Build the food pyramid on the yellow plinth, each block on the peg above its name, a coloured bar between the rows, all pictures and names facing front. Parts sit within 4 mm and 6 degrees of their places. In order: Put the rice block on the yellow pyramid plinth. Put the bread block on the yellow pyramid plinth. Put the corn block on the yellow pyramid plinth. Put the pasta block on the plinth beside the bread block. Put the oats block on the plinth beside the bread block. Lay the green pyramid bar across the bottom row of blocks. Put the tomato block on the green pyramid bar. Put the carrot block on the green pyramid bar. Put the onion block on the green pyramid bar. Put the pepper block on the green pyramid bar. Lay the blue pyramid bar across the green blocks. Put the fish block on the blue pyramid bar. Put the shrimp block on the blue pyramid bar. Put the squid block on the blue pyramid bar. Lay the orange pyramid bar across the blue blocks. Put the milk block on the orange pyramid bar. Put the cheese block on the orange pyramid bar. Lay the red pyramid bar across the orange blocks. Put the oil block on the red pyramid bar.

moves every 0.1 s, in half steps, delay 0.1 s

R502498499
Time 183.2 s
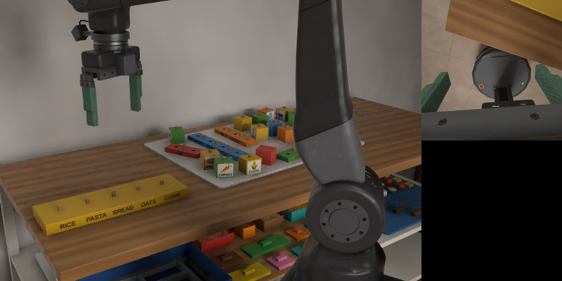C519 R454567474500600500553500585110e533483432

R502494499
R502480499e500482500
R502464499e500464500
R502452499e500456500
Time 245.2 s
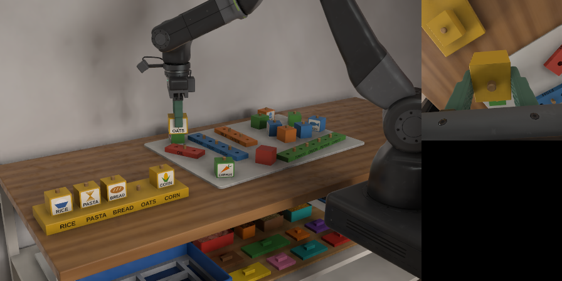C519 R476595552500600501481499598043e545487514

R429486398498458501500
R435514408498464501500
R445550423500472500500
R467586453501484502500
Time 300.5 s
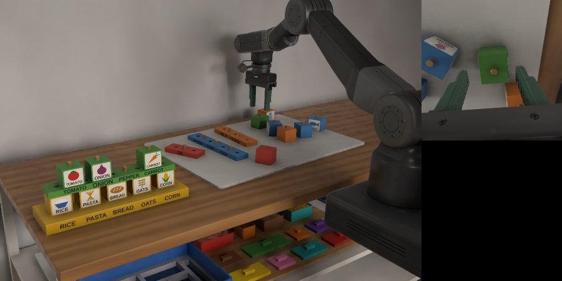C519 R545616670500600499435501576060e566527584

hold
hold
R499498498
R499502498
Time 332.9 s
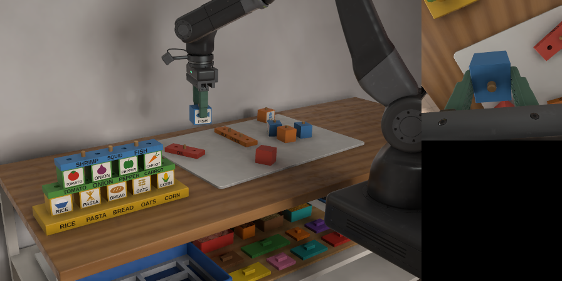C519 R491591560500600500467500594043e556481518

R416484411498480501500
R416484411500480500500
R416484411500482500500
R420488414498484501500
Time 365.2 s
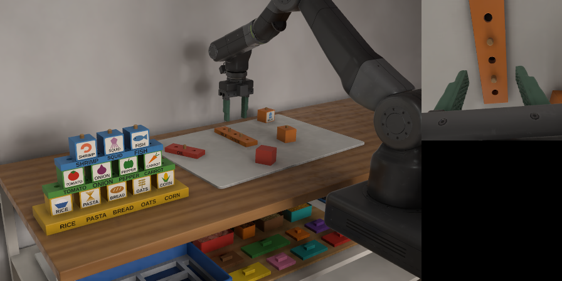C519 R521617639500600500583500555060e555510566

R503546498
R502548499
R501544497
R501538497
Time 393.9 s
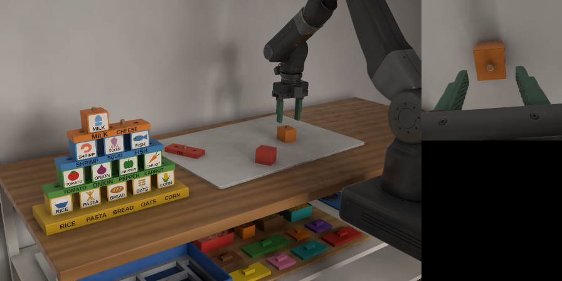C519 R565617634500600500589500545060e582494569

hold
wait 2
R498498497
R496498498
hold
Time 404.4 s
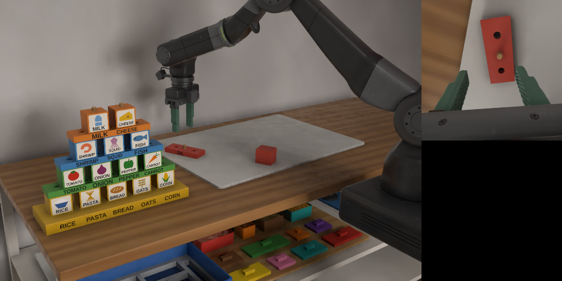C519 R479614600500600500552500585060e541509546

R505512508500496500500
hold
hold
hold
R503514501
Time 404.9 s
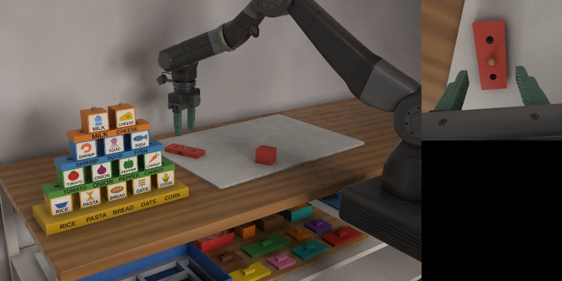C519 R480617602500600500550500587060e541512548

R503532501
R502544499
R502546499
R502544499
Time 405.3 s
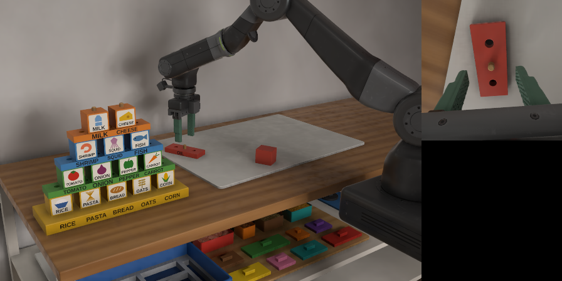C519 R480623602500600500550500587060e539515549

R503538501
R504528499
R503516498
R502506499
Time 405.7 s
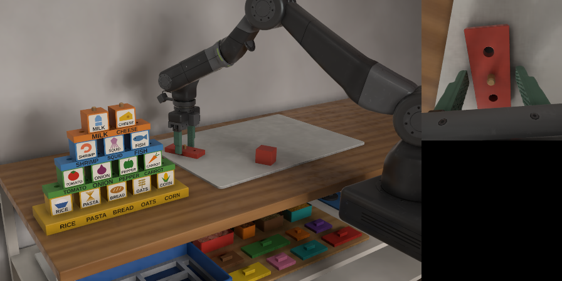C519 R480632602500600500550500587060e537520551

hold
hold
hold
R504498499500502500460
R503498498500502500460
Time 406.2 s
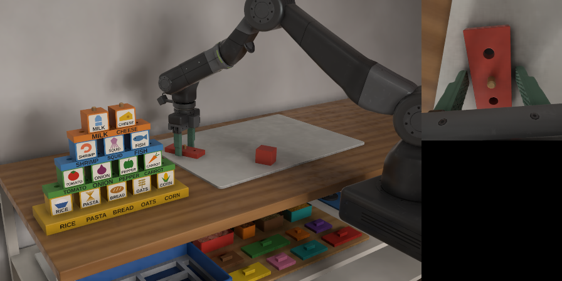C519 R480633602500600500550500587060e536521551

R502498499500500500460
hold
hold
R503498501501500502460
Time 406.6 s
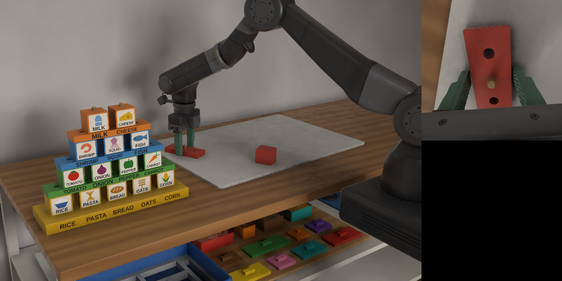C519 R480633602500600500550500586047e536521551

R503498501501500502490
R503498501500500500490
R503488498500500500490
R501470494
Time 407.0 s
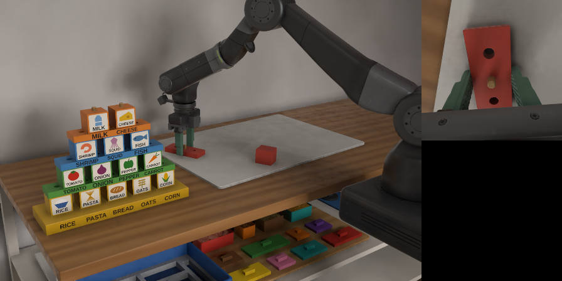C519 R480633602500600500550500586047e536520551

R495450482500496500500
R487436465500488500500
R479426449500480500500
R472418432500474500500
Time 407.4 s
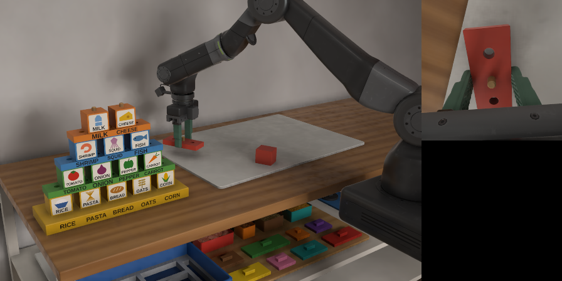C519 R478624598500600500547500589047e538515547

R466416419500470500500
R465416413500466500500
R464418411499464498500
R464420411499462498500
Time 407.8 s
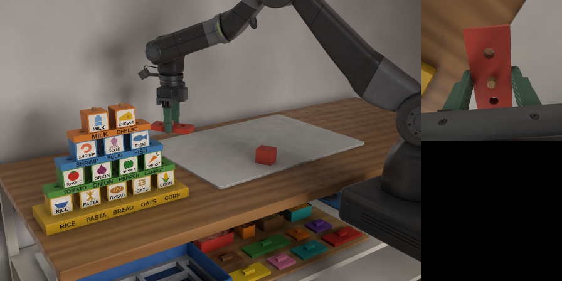C519 R471606581500600501525500597047e540505535

R463422410498462501500
R464422409498462501500
R464422409500462500500
R463422410500462500500
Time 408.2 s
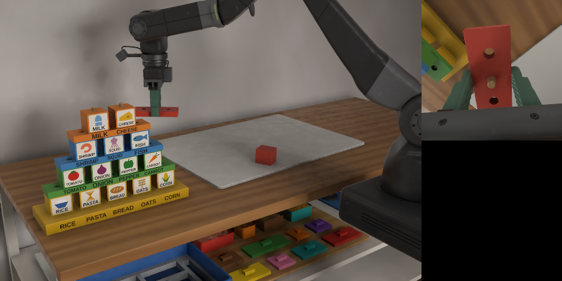C519 R462589561500600500496500600047e541499524

R463422410498462501500
R463422410498462501500
R462424405500464500500
R460430402500466500500
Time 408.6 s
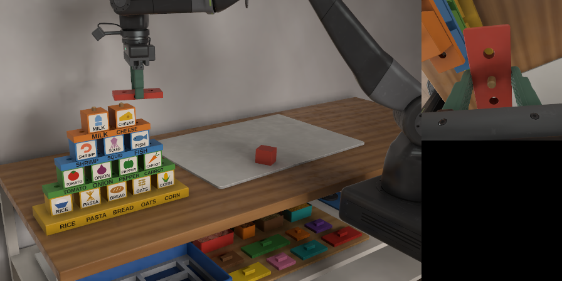C519 R453571541500600500467500595047e541498514

R460450402500470500500
R462480405498476501500
R471514426498484501500
R486538464
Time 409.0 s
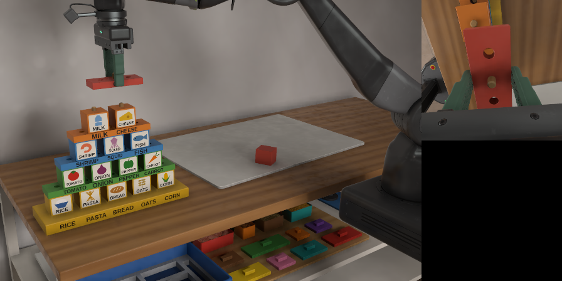C519 R444561520500600500447500585047e535504504

R499538491
R504518499
hold
hold
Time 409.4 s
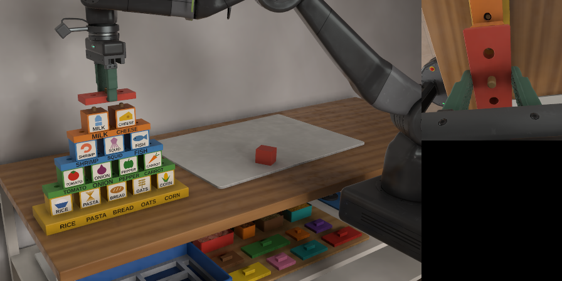C519 R442568515500600500444500583047e534506501

R502498499
R502500499
R502506499
R504510499
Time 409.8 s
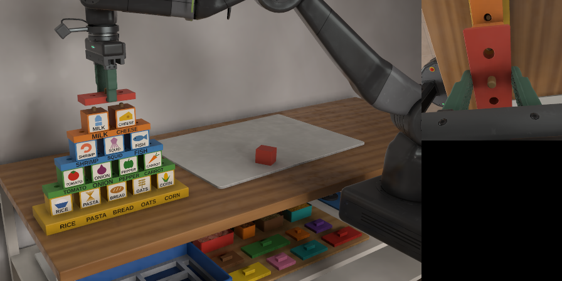C519 R441568515500600500444500583047e533506501

R504512499
R503510501
R503510501
R504510499
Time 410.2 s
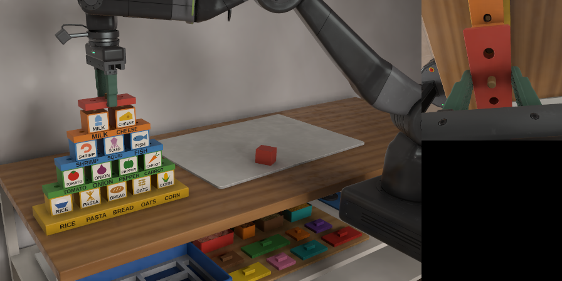C519 R441571515500600500444500583047e533506501

R503508498
R503504498
hold
hold
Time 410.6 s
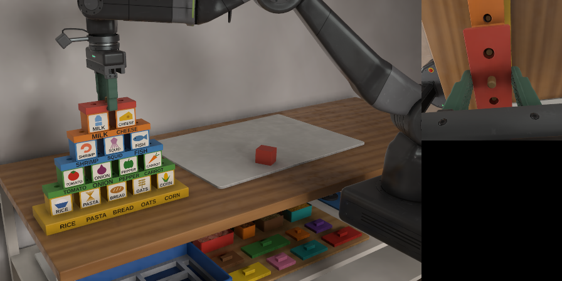C519 R441573515500600500444500583047e533506501

R503500501500500500513
hold
hold
hold
hold
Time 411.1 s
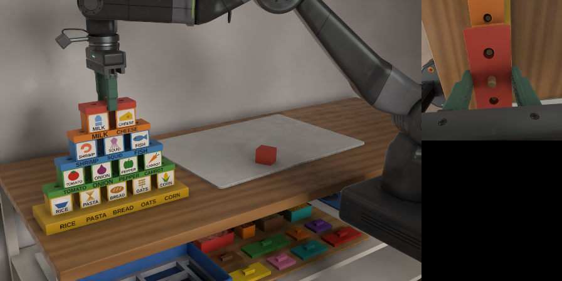C519 R441573515500600500444500583052e533506501

hold
R506480501
R509452503
R532442520500506500500
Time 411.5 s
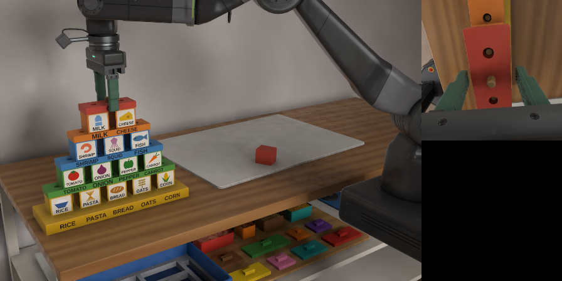C519 R442572515500600500444500583060e533506501

R571460547500514500500
R598490565500522500500
R605518570500528500500
R601540568500530500500
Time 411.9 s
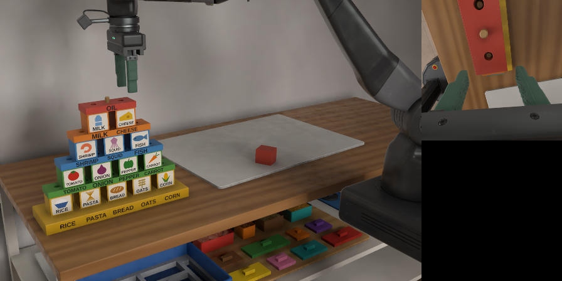C519 R455565524500600500453500588060e545493506

R598550565500532500500
R598552565500532500500
R599554567502534499500
R599554567502534499500
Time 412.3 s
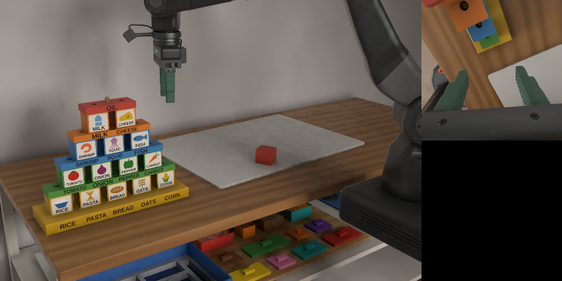C519 R476575539500600499475501597060e559483512

R598554565500534500500
R598554565500536500500
R598554565502536499500
R598554565502534499500
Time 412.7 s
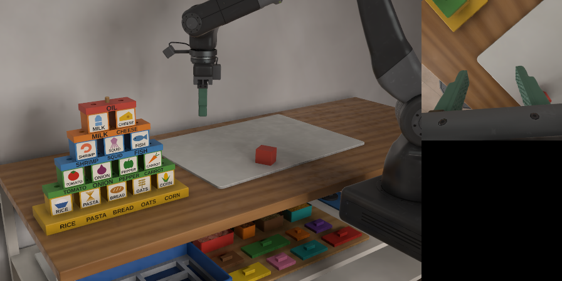C519 R498588554499600499502501600060e567479518

R599554567500532500500
R599554567500532500500
R596556566502530499500
R594556563502528499500
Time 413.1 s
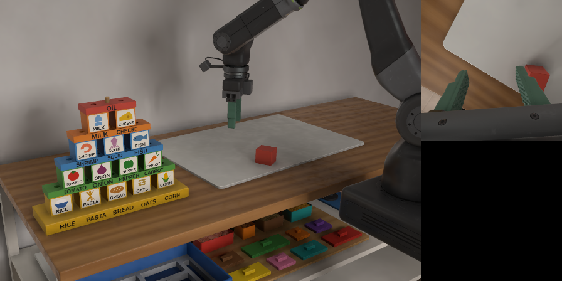C519 R519600568499600500528501596060e571478526

R590554561500526500500
R576550551500520500500
R553544534502510499500
R531528518502504499500
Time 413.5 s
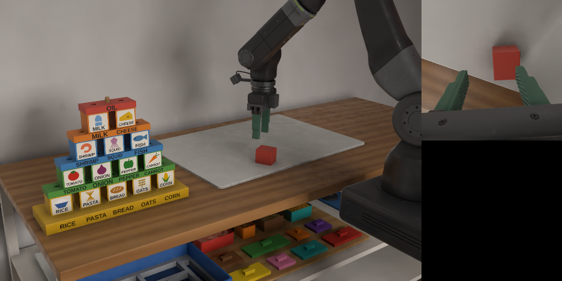C519 R538613582499600499545501589060e572481537

R513512506
hold
hold
hold
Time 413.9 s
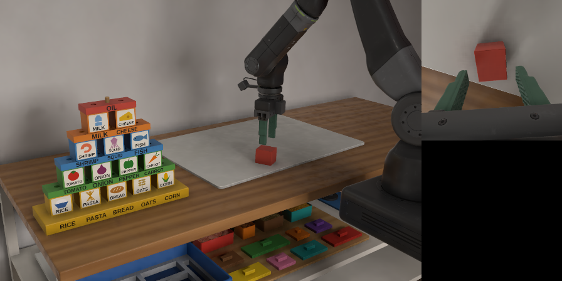C519 R542617584500600500547500588060e572482540

hold
hold
R499498498
hold
hold
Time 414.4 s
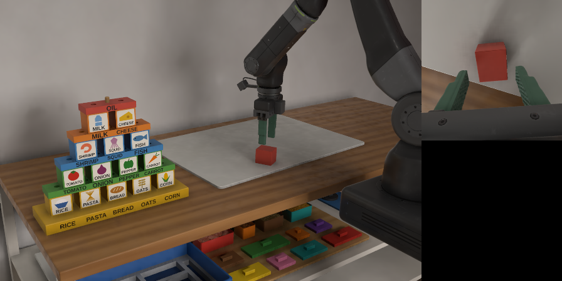C519 R541617584500600500547500588060e572482540

hold
R502514499
R503530501
R503542501
R502544499
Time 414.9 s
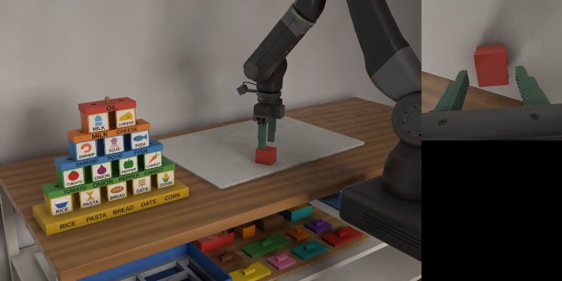C519 R541621584500600500547500588060e570484542

R503536498
R503524498
R502512499
hold
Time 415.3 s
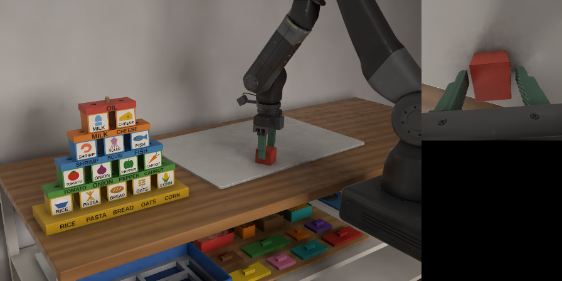C519 R542628584500600500547500588060e565489545

hold
R502498499500498500460
R502498499500498500460
R502498499500500500460
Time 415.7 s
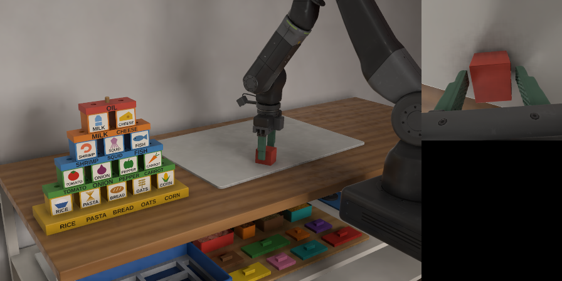C519 R541629584500600500546500589060e564489546

hold
R502498499500500500460
R502498499500500500490
R502496499500500500490
R499482496500500500490
R493464493500502500500
